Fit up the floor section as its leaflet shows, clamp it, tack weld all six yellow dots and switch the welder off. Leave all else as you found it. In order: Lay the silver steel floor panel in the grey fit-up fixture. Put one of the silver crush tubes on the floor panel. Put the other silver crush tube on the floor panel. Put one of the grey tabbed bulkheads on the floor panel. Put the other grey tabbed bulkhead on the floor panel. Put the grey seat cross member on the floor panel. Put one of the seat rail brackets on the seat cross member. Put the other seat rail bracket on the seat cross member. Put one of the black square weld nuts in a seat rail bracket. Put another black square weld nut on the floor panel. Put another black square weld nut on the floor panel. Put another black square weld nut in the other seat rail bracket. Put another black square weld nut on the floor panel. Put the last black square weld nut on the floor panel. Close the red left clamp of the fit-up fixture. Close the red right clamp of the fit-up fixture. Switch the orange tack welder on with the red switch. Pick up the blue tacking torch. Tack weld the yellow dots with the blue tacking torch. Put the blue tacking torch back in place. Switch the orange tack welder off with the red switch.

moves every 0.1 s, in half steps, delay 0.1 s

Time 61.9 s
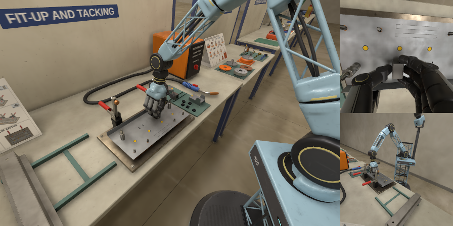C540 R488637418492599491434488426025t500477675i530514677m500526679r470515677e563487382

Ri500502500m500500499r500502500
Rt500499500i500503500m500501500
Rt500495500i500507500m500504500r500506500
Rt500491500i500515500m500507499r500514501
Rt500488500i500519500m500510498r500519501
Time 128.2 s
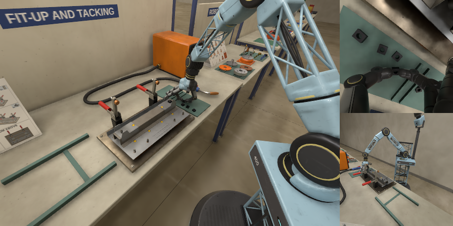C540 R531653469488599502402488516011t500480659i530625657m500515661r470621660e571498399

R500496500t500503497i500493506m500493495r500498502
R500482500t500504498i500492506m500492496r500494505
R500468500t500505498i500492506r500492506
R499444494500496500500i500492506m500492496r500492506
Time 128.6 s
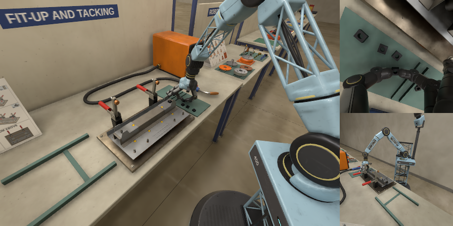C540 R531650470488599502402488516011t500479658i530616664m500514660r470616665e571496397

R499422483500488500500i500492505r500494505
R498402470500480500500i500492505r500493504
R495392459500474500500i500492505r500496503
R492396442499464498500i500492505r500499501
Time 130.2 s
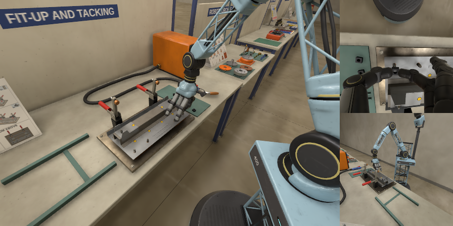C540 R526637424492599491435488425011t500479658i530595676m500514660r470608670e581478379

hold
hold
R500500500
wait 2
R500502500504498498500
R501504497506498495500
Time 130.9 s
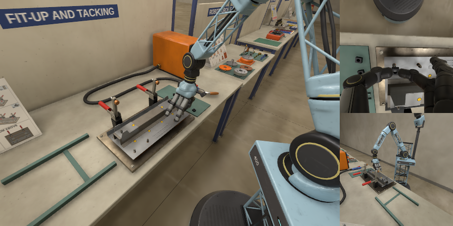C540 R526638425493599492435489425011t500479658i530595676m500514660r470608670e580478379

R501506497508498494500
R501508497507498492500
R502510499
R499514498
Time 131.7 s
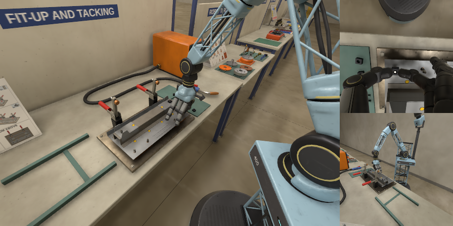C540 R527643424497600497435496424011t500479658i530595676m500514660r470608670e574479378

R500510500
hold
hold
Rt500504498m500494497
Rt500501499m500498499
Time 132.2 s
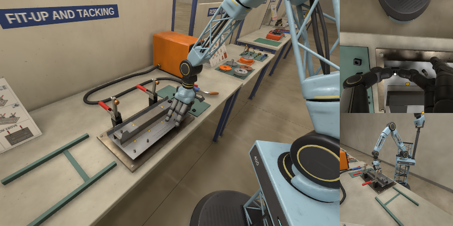C540 R527644424497600497435496424011t500479658i530595676m500514660r470608670e574480379

Rt500499500m500501500
hold
Rt500498500m500502500
hold
Rt500496500m500504500
Rt500494500i500507497m500508500r500505496
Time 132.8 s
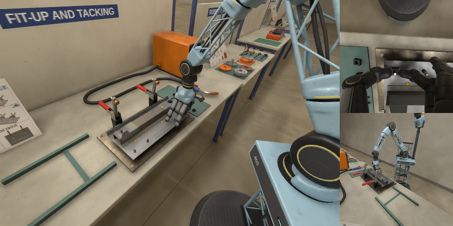C540 R527644424497600497436496424016t500477658i530595676m500516660r470608670e574480379

Rt500492500i500515491m500510500r500509494
Rt500495500i500517490r500510493
Rt500498500i500518488r500511491
Ri500514490r500508493
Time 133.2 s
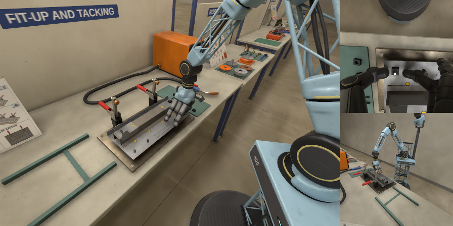C540 R527644424497600497435496424032t500471658i530614666m500526660r470619662e574480379

Ri500510492r500505496
Ri500506495
Rr500505496
R500498500
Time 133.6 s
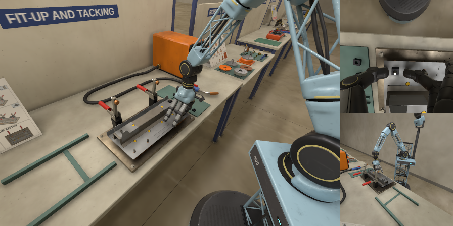C540 R527644424497600497435496424032t500471658i530624658m500526660r470624658e574480379

R500494500
R500478500
R500462500500502500500
R503444503500508500500r500502498
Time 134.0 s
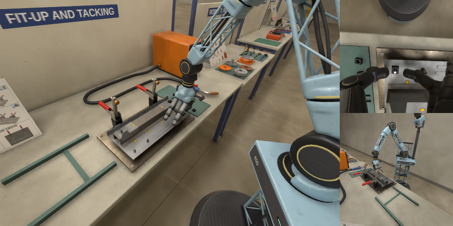C540 R527640424497600497435496424032t500471658i530624657m500526660r470623659e575478376

R506436508500520500500
R514436516502542499500
R518446520502562499500
R522456525502572499500r500503497
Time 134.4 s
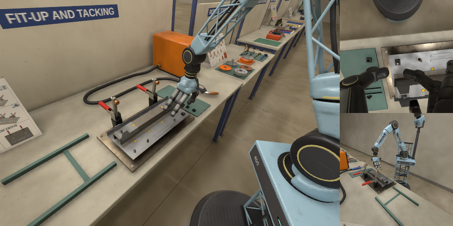C540 R529628427497600499417497444032t500471658i530624657m500526660r470623659e579472368

R525466526504576498500
R523476527504576498500
R522486525503576501500
R524494529503576501500
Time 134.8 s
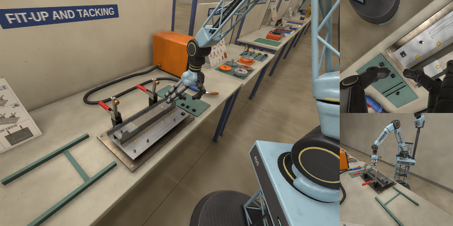C540 R534623432497600502400497494032t500471658i530624657m500526660r470622659e578470363

R526498528504576500500
R523500527505574502500
R523502527504574505500
R526512528504576505500
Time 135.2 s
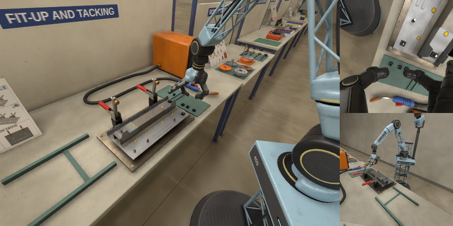C540 R539622438497600506411494546032t500471658i530624657m500526660r470622659e575470361

R525528526504576505500
R524560524502574505500
R525588526502572505500
R521606523502564505500
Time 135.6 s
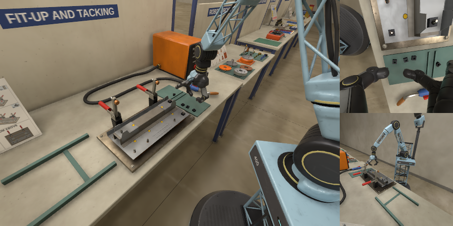C540 R544633444497600509447491585032t500471658i530624657m500526660r470622659e567476367

R517602519504552505500
R514578511504538505500
R510552509503524503500
R503526503503512501500
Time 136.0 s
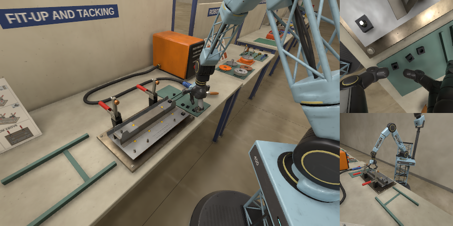C540 R546650447497599511475488596032t500471658i530624657m500526660r470622659e561485377

hold
hold
hold
hold
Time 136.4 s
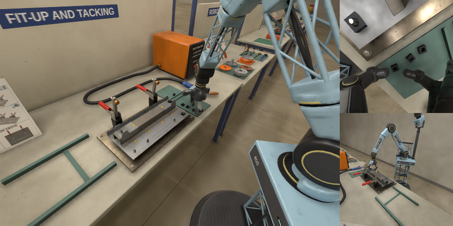C540 R546651447497599512477488596032t500471658i530624657m500526660r470622659e560485377

R500510500t500502500m500498500r500502498
R499518498t500505500m500495500
R499518498t500505500m500495500
Rt500504500m500495500r500503497
Rt500503500m500495500
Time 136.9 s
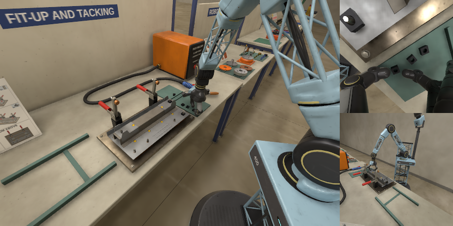C540 R546654447498599512476488596024t500475658i530624657m500522660r470621660e559487379

Rt500503500m500495500
Rt500503500m500495500
Rt500504500m500495500
Rt500504500m500495500
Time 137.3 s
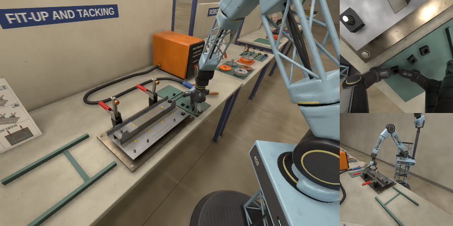C540 R546654447497599512476488596015t500478658i530624657m500516660r470621660e560487379

Rt500505500m500495500
Rt500500499m500499499
R500498500t500501498i500498502m500495497r500502498
R500496500t500503497i500493506m500492495r500498501
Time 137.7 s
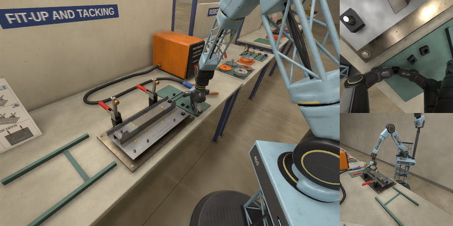C540 R546654447497599512476488596011t500480659i530624657m500514661r470621660e560487379

R500484500t500504497m500492495r500494505
R500468500t500506497i500492506m500491495r500493505
R493448494498506501500i500492506r500495504
R484430483498514501500i500492506r500496503
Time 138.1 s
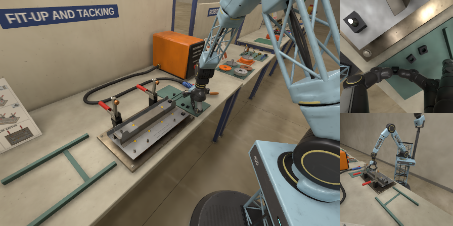C540 R546649447497599512477488596011t500479658i530616664m500514660r470612667e560483375

R470420467498524501500i500492505r500494504
R457418453497534499500i500492505r500497502e499458419
R449430444496542500500i500492505e506462430
R444456439496548500500i500492504r500499501e497476444
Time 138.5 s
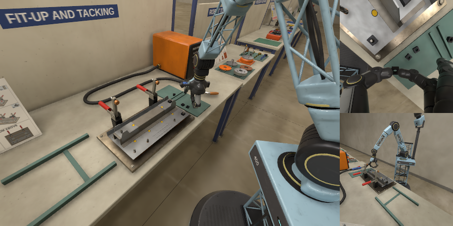C540 R540634439499599511495489599011t500479658i530606671m500514660r470607671e561475360

R440480435497550499500e475490448
R438496434498550496500e458500446
R440500435499548498500i500495502r500501499e451504443
R443506436501548497500e447510445
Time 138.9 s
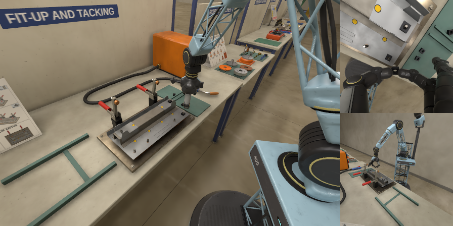C540 R528630426503600509530491595011t500479658i530599674m500514660r470607671e554474349

R442522434503548497500r500500499
R443538436503548497500r500497502
R454538451504538498500r500494503
R471528469502524499500
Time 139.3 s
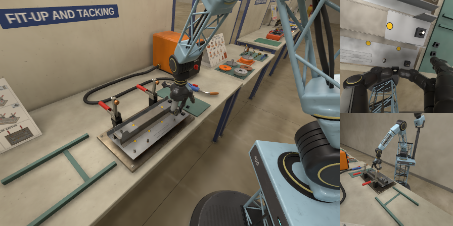C540 R517635413507599509560489580011t500479658i530595676m500514660r470606671e541478339

R486514484500510500500
R496506495500504500500r500496502
hold
Rr500496502
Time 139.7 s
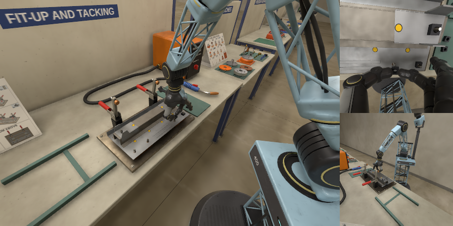C540 R514638410508599509565488575011t500479658i530595676m500514660r470599674e539480338

hold
hold
R500502500495498504500
R498504501493498508500r500498500
R500506504491498509500
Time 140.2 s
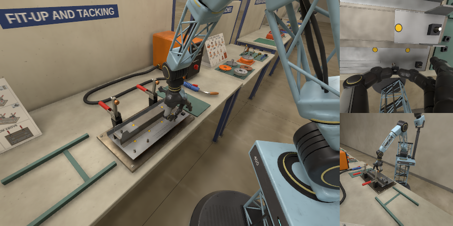C540 R514638410507600507565490575011t500479658i530595676m500514660r470596676e540479340

R499506503490498507500
R500510500
R500512500497500503500
R500516500
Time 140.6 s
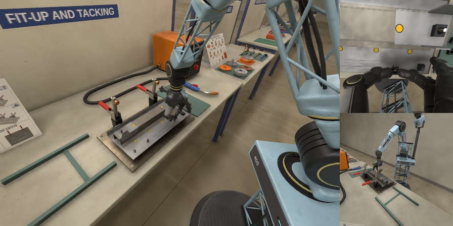C540 R514640411503600502564496576011t500479658i530595676m500514660r470595676e542480345

R500518500
R500518500
R499516498
R500510500
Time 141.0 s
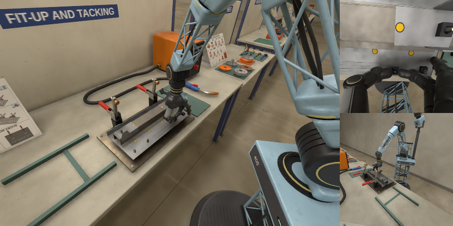C540 R513643411502600502564497576011t500479658i530595676m500514660r470595676e541481347

hold
hold
Rt500503499m500496498
Rt500500499i500501500m500499500
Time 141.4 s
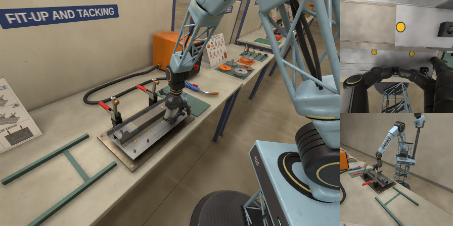C540 R513644411503600503565496576011t500479658i530595676m500514660r470595676e540482346

Rt500499500i500501500m500501500
Ri500499500
Rt500498500i500499500m500502500
Rt500498500i500501499m500503500r500502499
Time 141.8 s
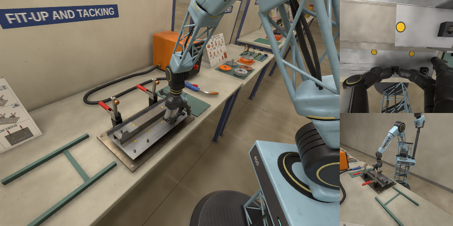C540 R513644411503600503565496576012t500479658i530596675m500514660r470595676e540482346

Rt500495500i500503499m500506500r500504498
Rt500493500i500517491m500510500r500514493
Rt500493500i500516491m500509500r500517491
Rt500496500i500521485r500522485
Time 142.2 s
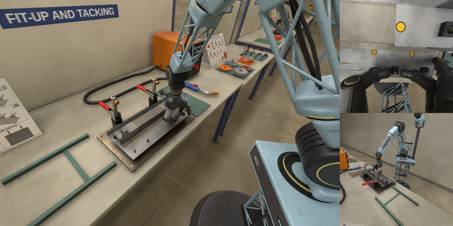C540 R513644411503600503564496576026t500473658i530607670m500522660r470604671e540482347

Rt500499500r500515489
Rr500510492
Ri500504497r500505496
hold
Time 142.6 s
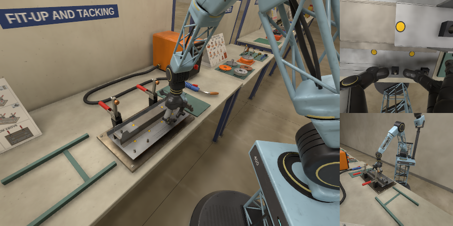C540 R513644411502600502565497576032t500471658i530624658m500526660r470623658e540482347

R502498499i500501499
R502496499
R500488500
R500474500
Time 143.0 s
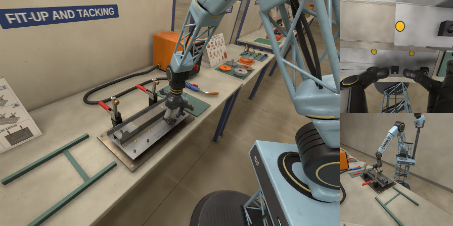C540 R514643411502600502565497576032t500471658i530624657m500526660r470624657e541481347

R501458502
R502446505500498500500
R515450528500490500500
R532470562500476500500
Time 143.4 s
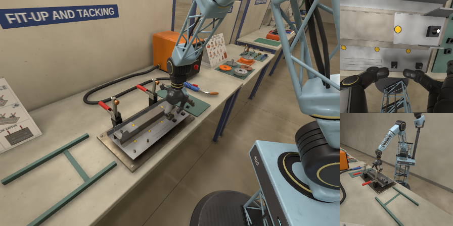C540 R515634412502600503562497578032t500471658i530625657m500526660r470624657e546477344

R548490592502466499500
R555500604502462499500
R558500605502460499500
R560498609502460499500
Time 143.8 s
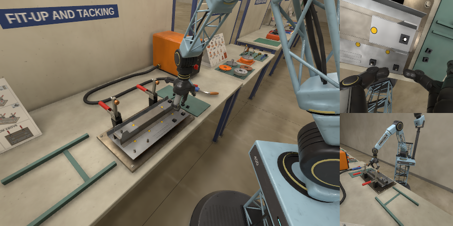C540 R525632432502600504540496591032t500471658i530625657m500526660r470624657e551478357

R556512606504462498500
R552536597504464498500
R540560574504472500500
R528576547503482501500
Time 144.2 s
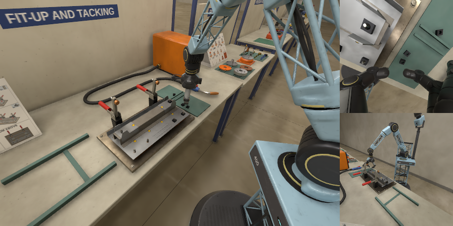C540 R535638452501600506516494598032t500471658i530625657m500526660r470624657e555485373

R512574521503492501500
R504558509502496499500
R502534504
R501514502
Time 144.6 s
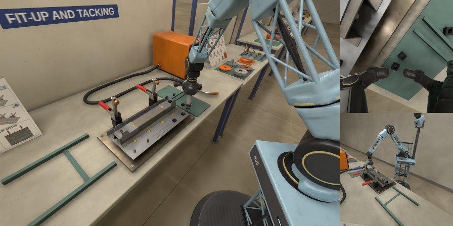C540 R537650455502600506512493599032t500471658i530625657m500526660r470624657e553491381

hold
R499500498
hold
hold
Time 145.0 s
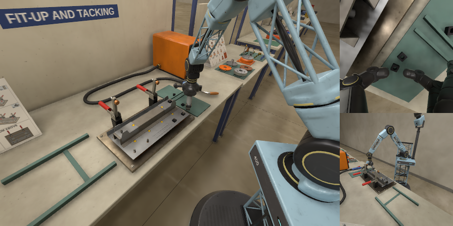C540 R537651455501600507512493599032t500471658i530625657m500526660r470624657e553492381

hold
R499512498t500504500m500496500
R497520497t500505500m500495500
R497518497500502500500t500505500m500495500
Rt500504500m500495500
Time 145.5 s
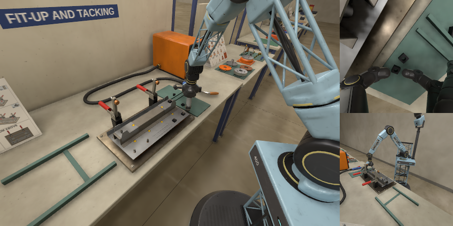C540 R537654455502600507512493599023t500475658i530625657m500522660r470624657e552493382

R502500499t500503500m500495500
Rt500503500m500495500
Rt500504500m500495500
Rt500504500m500494500
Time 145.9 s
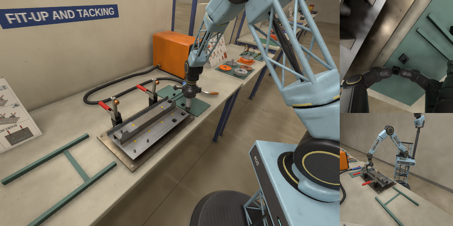C540 R537654455501600507513493599014t500478658i530625657m500516660r470624657e552493382

Rt500504499m500494499
Rt500500499m500498499
Rt500502498i500496503m500495497r500497503
R500498500t500502498i500494505r500493506
